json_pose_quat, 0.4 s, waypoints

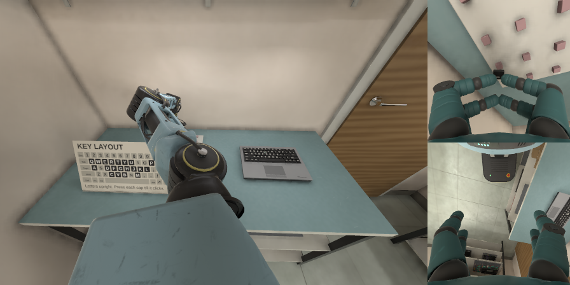R 285 -6 1236, 0 0 -100, 0 100 0, 112, tips 19 -66 131, 19 66 131, -19 66 131, -19 -66 131. L -37 805 838, -22 16 -96, -59 -81 0, 5, tips 19 11 109, 19 -11 110, -19 -7 109, -19 7 108. Base. Head 77 42. Camera 69 84 1376, 16 72 -68, 98 -22 0
{"right": {"position": [0.285, -0.006, 1.236], "rotation": [0.001, 0.000, -1.000, 0.001], "gripper": 0.112, "thumb": [0.019, -0.066, 0.131], "index": [0.019, 0.066, 0.131], "middle": [-0.019, 0.066, 0.131], "ring": [-0.019, -0.066, 0.131]}, "left": {"position": [-0.037, 0.805, 0.838], "rotation": [0.044, -0.941, 0.308, 0.133], "gripper": 0.005, "thumb": [0.019, 0.011, 0.109], "index": [0.019, -0.011, 0.110], "middle": [-0.019, -0.007, 0.109], "ring": [-0.019, 0.007, 0.108]}, "base": [0.000, 0.000, 0.000], "head": [1.350, 0.740]}

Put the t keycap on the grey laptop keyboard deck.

{"right": {"rotation": [0.002, 0.000, -1.000, 0.001]}, "left": {"position": [0.057, 0.774, 0.858], "rotation": [0.100, -0.698, 0.702, 0.097], "gripper": 0.000, "thumb": [0.019, 0.006, 0.107], "index": [0.019, -0.005, 0.106], "middle": [-0.019, -0.004, 0.106], "ring": [-0.019, 0.004, 0.106]}, "head": [1.348, 0.740]}
